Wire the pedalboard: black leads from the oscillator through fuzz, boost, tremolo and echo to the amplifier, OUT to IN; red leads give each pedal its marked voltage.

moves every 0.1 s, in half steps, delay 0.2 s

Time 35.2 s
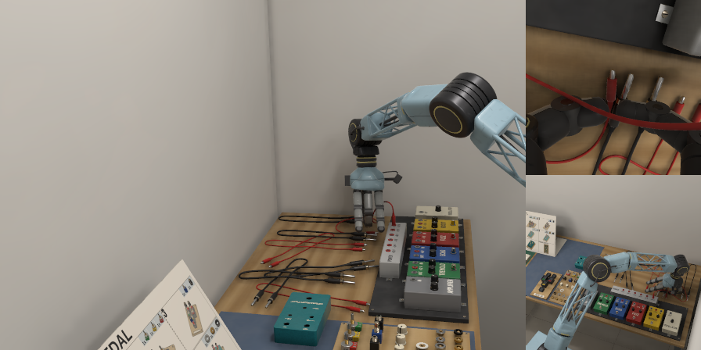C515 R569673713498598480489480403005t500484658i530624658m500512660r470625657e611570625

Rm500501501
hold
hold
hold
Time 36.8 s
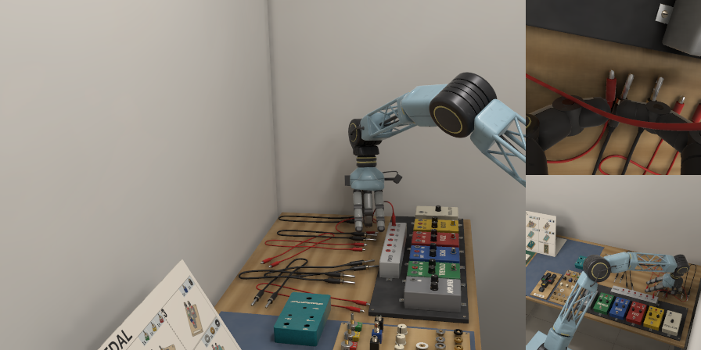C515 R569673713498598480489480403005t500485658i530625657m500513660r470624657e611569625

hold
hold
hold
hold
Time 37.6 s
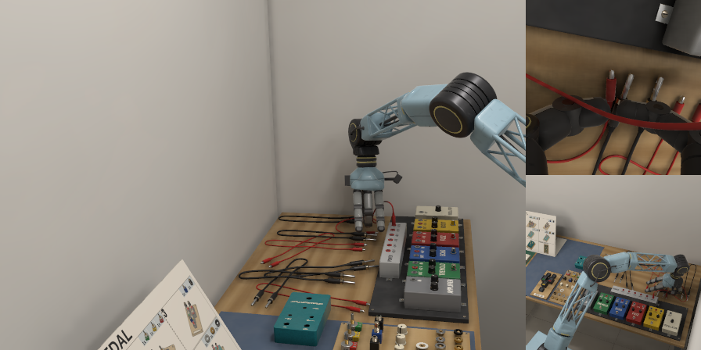C515 R569673713498598480489480403005t500485658i530625657m500513660r470624657e611569625

R507506495503500501500
R509508496503500501500
R509508496502500499500
R508508499502500499500
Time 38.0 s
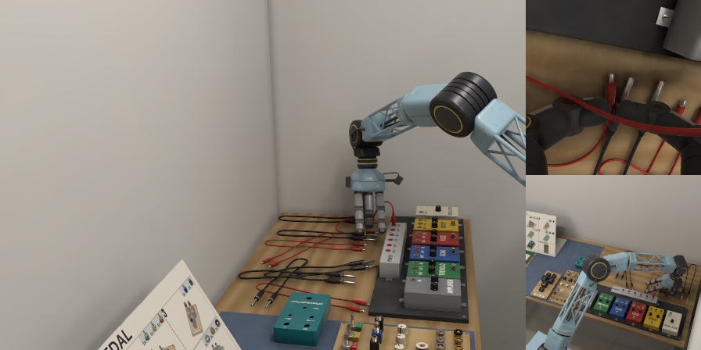C515 R570674712498598481489481402005t500485658i530625657m500513660r470624657e611569624

R500500500500500500500
hold
R500498500
hold
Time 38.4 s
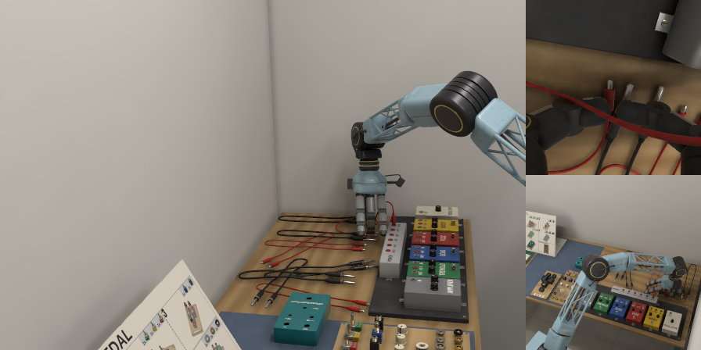C515 R571675712498598481488481403005t500485658i530625657m500513660r470624657e611569623

hold
hold
hold
Rt500502500m500498500
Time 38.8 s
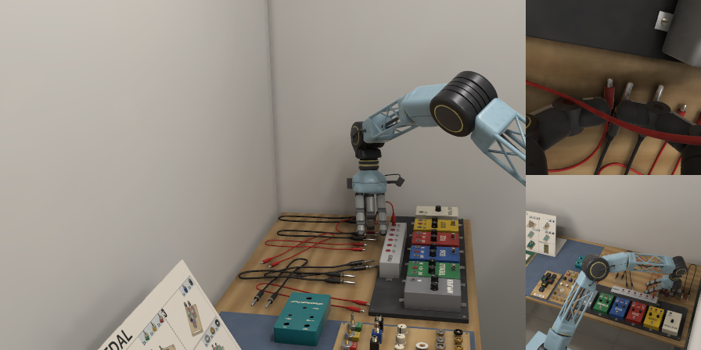C515 R571675712498598481488481402005t500485658i530625657m500513660r470624657e611568623

Rt500505500m500495500
Rm500495500
Rt500504500m500495500
Rt500504500m500495500
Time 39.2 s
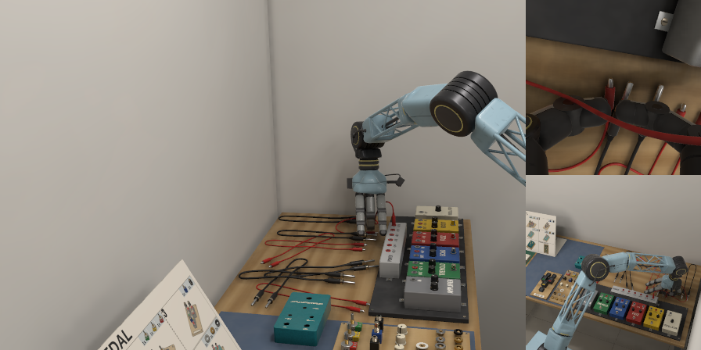C515 R571675712498598481488481402002t500486658i530625657m500511660r470624657e611568623

Rt500504500m500494500
Rt500505500m500494499
Rt500506499
R500498500t500502498m500495497
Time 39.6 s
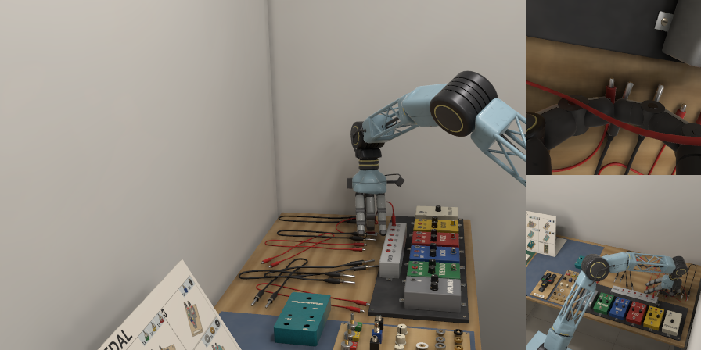C515 R571675712498598481488481402000t500489659i530625657m500508662r470624657e611568623

R500494500t500505496i500497502m500490494r500496503
R500490500t500508494i500493506m500485491r500493506
Rt500510493i500493506m500482489r500492506
Ri500492506r500492506
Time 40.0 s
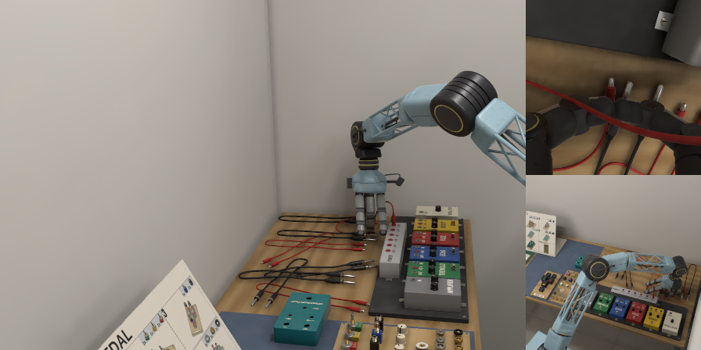C515 R571675712498598481488481402000t500490660i530624658m500508662r470624658e611568623

Ri500492506r500492506
Ri500492506r500492505
Ri500492505r500492505
R502494499t500509494m500484490
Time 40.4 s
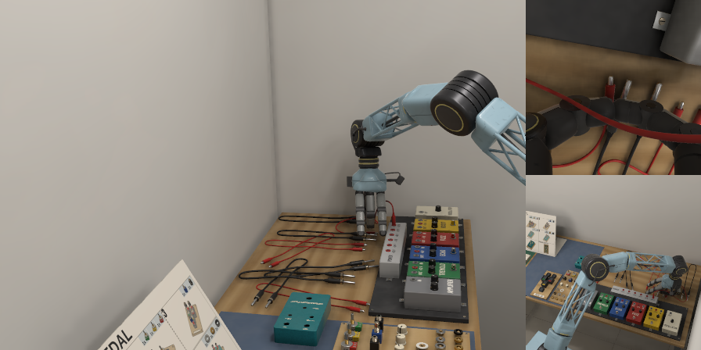C515 R571674712498598481488481402000t500490659i530615665m500507662r470614665e611568623

R502482499t500505496i500502498m500490493r500503498
R500474500t500499498i500513491m500500496r500511493
R500484500t500495499i500515489m500505498r500513491
R500496500i500513490r500511492
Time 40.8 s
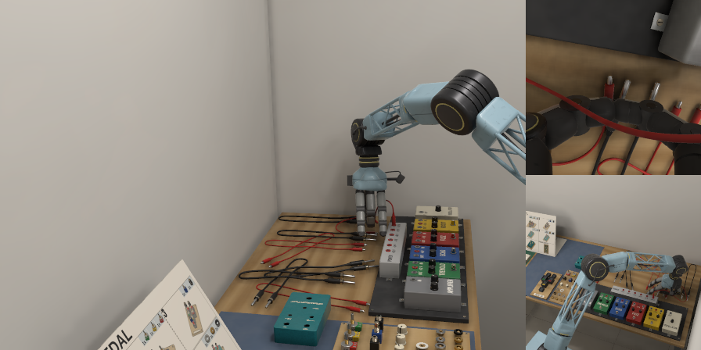C515 R571672712498598481489481402000t500490659i530607670m500507662r470607669e611567622

Rr500508493
hold
hold
Rr500502499
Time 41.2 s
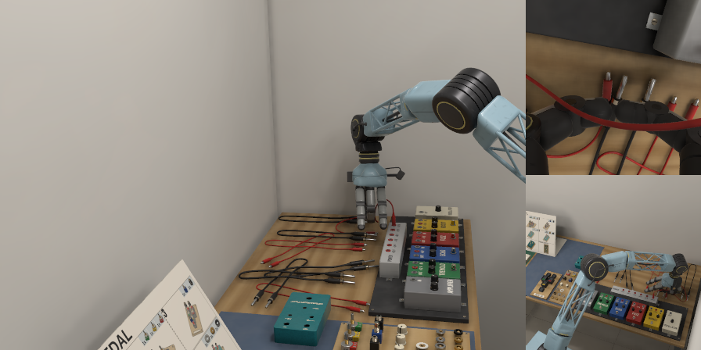C515 R571670712498598481489481402002t500486658i530624658m500512660r470621660e612567622

R500504500500504500500
R502508499500508500500
R504510500500510500500
R504510500500510500500
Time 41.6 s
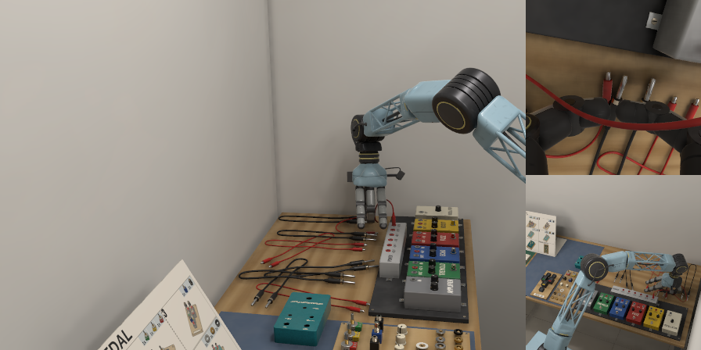C515 R571670712498598481487481403003t500485658i530624657m500512660r470626656e612567622

R504510498500510500500
R501512497500510500500
R504510498500510500500
R504510500500510500500
